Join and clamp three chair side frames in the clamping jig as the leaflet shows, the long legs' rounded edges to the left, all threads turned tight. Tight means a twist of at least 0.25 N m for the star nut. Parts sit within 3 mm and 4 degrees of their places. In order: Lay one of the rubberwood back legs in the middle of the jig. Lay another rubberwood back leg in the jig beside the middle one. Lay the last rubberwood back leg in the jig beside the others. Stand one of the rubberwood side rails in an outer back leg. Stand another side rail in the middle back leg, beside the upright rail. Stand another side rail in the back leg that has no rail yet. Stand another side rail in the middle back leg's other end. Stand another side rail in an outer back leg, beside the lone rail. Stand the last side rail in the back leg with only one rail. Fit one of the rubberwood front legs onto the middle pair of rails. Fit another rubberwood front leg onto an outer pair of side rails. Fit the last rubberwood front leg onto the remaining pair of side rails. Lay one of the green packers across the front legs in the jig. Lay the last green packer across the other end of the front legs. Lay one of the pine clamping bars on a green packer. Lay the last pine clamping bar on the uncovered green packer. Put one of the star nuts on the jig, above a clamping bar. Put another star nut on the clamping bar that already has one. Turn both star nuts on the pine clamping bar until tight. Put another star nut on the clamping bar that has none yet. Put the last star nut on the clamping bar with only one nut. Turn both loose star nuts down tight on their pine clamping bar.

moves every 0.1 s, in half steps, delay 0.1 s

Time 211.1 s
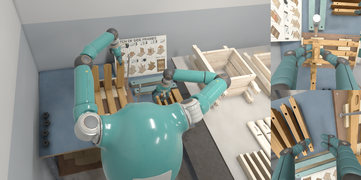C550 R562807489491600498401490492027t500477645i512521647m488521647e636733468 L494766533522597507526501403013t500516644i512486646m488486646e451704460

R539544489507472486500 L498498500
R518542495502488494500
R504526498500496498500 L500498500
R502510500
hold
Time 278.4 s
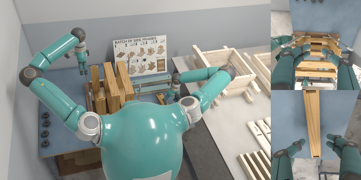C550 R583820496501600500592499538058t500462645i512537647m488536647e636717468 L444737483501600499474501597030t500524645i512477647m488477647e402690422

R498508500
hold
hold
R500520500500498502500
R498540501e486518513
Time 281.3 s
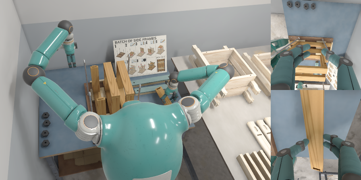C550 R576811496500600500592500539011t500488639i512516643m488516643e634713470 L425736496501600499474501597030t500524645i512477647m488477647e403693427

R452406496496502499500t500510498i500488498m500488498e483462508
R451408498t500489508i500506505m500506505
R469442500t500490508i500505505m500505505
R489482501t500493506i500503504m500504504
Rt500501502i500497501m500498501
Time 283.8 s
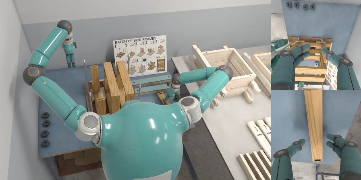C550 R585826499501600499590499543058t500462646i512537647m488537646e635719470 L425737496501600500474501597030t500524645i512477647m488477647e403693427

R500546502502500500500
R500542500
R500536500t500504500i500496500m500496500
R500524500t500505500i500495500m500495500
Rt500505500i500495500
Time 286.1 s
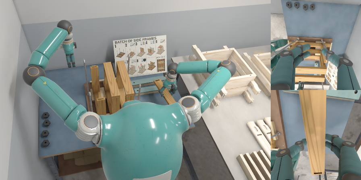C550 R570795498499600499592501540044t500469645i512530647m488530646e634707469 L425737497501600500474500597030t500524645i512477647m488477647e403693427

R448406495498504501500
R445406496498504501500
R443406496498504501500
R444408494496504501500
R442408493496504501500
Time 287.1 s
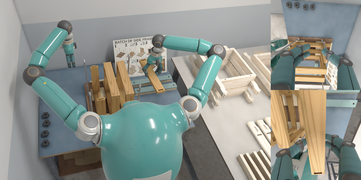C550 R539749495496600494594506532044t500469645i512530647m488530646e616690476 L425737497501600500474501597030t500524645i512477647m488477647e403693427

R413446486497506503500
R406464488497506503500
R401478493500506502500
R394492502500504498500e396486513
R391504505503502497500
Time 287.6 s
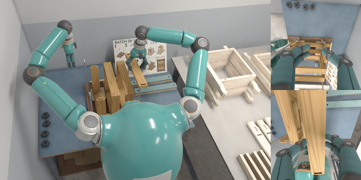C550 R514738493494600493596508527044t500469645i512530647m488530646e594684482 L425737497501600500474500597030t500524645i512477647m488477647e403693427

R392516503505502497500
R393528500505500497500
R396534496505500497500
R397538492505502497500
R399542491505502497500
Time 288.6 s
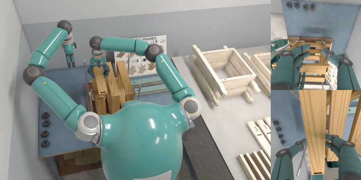C550 R462756490501600499597499526044t500469645i512530647m488530646e535695474 L425737496501600500474500597030t500524645i512477647m488477647e403693427

R494524500
hold
hold
hold
R497506505502502500500
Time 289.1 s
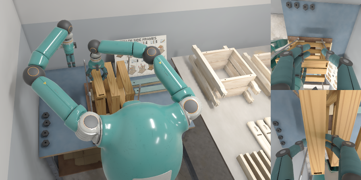C550 R461759490500600499597500526044t500469645i512530647m488530646e534697474 L425736496501600500474500597030t500524645i512477647m488477647e403693427

R494514509504504501500
R495512505
R498506501
R500506500
R500508500
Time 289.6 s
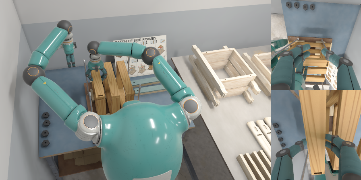C550 R460762491500600501597500524044t500469645i512530647m488530646e533698474 L425737497501600500474500597030t500524645i512477647m488477647e403693427

R500510500
R500510500
hold
hold
hold
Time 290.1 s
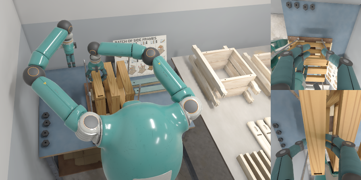C550 R460762491500600501597500524044t500469645i512530647m488530646e533698474 L425737496501600500474500597030t500524645i512477647m488477647e403693427

hold
R500500500
R500492500
R500492500
hold
hold
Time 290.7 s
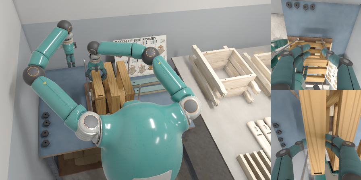C550 R460762491500600501597500524044t500469645i512530647m488530646e533698474 L425737497501600500474500597030t500524645i512477647m488477647e403693427

Ri500480494
hold
R500498500
R500496500499500498500
R500500500
R500508500
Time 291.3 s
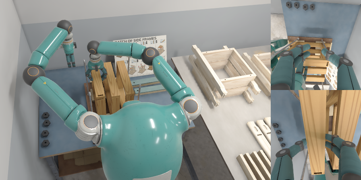C550 R460761491501600501597499524044t500469645i512530647m488530646e533698474 L425736497501600500474500597030t500524645i512477647m488477647e403693427

hold
R500504502
R498502500
R499502496
hold
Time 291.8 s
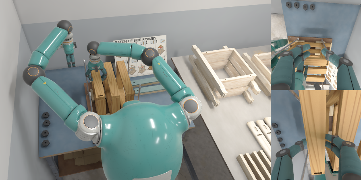C550 R460762491501600501597499524044t500469645i512530647m488530646e533699474 L425736497501600500474500597030t500524645i512477647m488477647e403693427

R502504499
R504504501
R503504503
R501506502
R498506501500500500500
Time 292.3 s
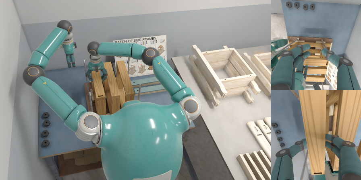C550 R461762491501600501597499524044t500469645i512530647m488530646e533699474 L425737496501600500474500597030t500524645i512477647m488477647e403693427

R498508500
hold
hold
R500510500
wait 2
R500500500
R500492500
R500492500
hold
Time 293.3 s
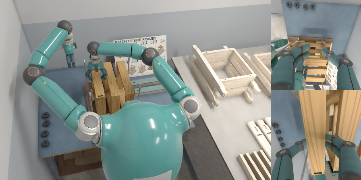C550 R460762491501600500597499524044t500469645i512530646m488530646e533699474 L425737497501600500474500597030t500524645i512477647m488477647e403693427

hold
hold
hold
R500498500
R500498500
R500502500498500501500
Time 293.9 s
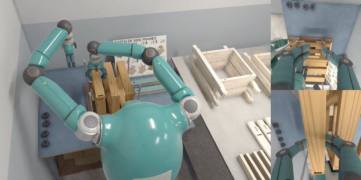C550 R460761491501600501597499524044t500469645i512530646m488530646e533698474 L425736497501600500474500597030t500524645i512477647m488477647e403693427

R500508500
R500506502
R497502503
R498502501
R499502498
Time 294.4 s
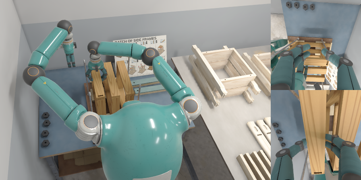C550 R460762491500600500597500524044t500469645i512530646m488530646e533699474 L425736497501600500474500597030t500524645i512477647m488477647e403693427

R501504496
R503504497
hold
R503506503
R501506502
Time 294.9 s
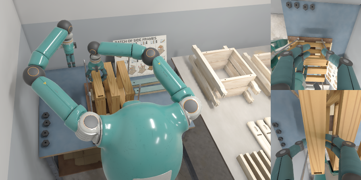C550 R460762491500600500597500524044t500469645i512530646m488530646e533699475 L425737496501600500474500597030t500524645i512477647m488477647e403693427

R500508502
R498508500
R500510500
hold
hold
R500488500
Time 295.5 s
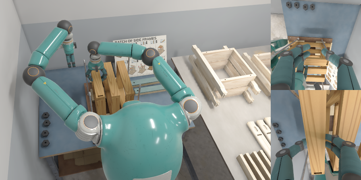C550 R460763491500600500597500524044t500469645i512530646m488530646e533700475 L425737496501600500474500597030t500524645i512477647m488477647e403693427

R502468500500498498500
R505450505503496495500e492470483
R511446515507494487500
R521456530515486473500
R531466549522478460500
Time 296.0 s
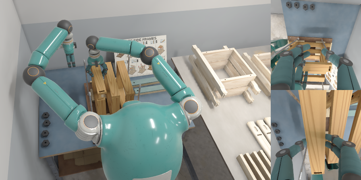C550 R462753494507600504596492528044t500469645i512530646m488530646e531695471 L425736496501600500474500597030t500524645i512477647m488477647e403693427

R537474559527472451500
R542476562528470447500
R542480560526468447500
R542482560524464444500
R542486560523462444500
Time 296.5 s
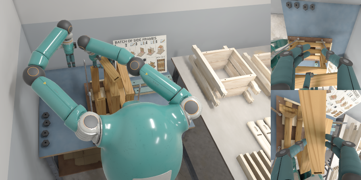C550 R475745511548580536566440545044t500469645i512530646m488530646e513704455 L425736496501600500474500597030t500524645i512477647m488477647e403693427

R540486560521464443500
R540488560518464445500
R539490557516462444500e525472525
R540486555512462443500e526466521
R535484550508464444500e522472518
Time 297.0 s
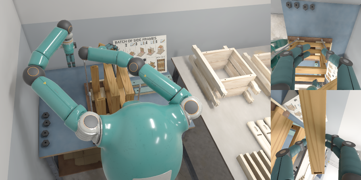C550 R486740528562542566510412547044t500469645i512530646m488530646e517701460 L425736497501600500474500597030t500524645i512477647m488477647e403693426

R531482549504464443500e522472518
R527484546503466441500e519474513
R524478543501470440500e515476508
R521474538499472438500e514476503
R516468533500476436500e517480506
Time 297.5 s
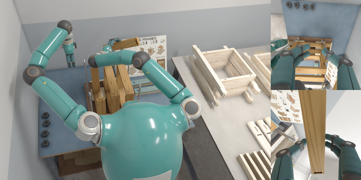C550 R492734540555510583454421540044t500469645i512530646m488530646e521696463 L425737497501600500474500597030t500524645i512477647m488477647e403693427

R513464528502480436500e519486513
R508464527506482437500e520490518
R504454524512484437500e523490516
R502450517518488437500e519492513
R504442516526490439500e521492516
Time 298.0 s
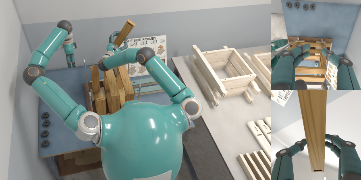C550 R494723547536477591411461525044t500469645i512530646m488530646e526692466 L425736497501600500474500597030t500524645i512477647m488477647e403693427

R503446513530492439500e527498523
R505440512535492443500e534498527
R506440510540492446500e538500528
R509446506542494447500e540504531
R512454501544496447500e542506531
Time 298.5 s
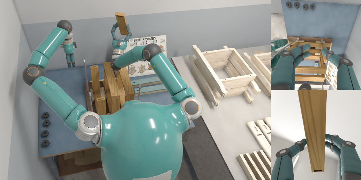C550 R495707549506438578401508514044t500469645i512530646m488530646e534690472 L425736497501600500474500597030t500524645i512477647m488477647e403693426

R515456498547498452500e546506530
R521470491546502456500e553512534 L500500500
R526486486545504460500e562518539
R534500480542506465500e563520535
R539518475537510470500e562524532 L504498501t500504500i500496500m500496500
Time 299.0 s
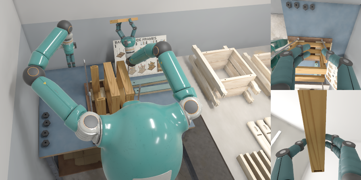C550 R499699546475415547412540526044t500469645i512530646m488530646e548693481 L425737497501600500474500597030t500524645i512477647m488477647e403693427

R543538468531512475500e577538536 L524498504499496496500t500512500i500488500m500488500
R549556463530514481500e599558542 L548498508498492491500t500513500i500486500m500487500
R556564459529514483500e605566535 L571494514497488487500t500510500
R559574455527514482500e599570525 L588492518494486482500i500495500
R559576453525512482500e587566514 L598488521493484480500
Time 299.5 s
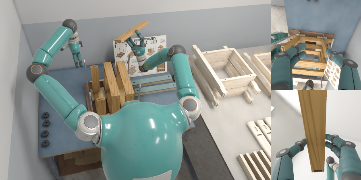C550 R512712536461412527426547549044t500469645i512530646m488530646e570704490 L437736499508600498468505595055t500537645i512464647m488465647e406693430

R557582453523510481500e579564506 L602492520491482479500
R555580456521508481500e572560500 L602492520491480479500
R552578458521506481500e569558495 L600492519491482479500
R547570462519504482500e562550491 L602494520491482479500
R536554472514504485500e550538492 L602494520492482482500
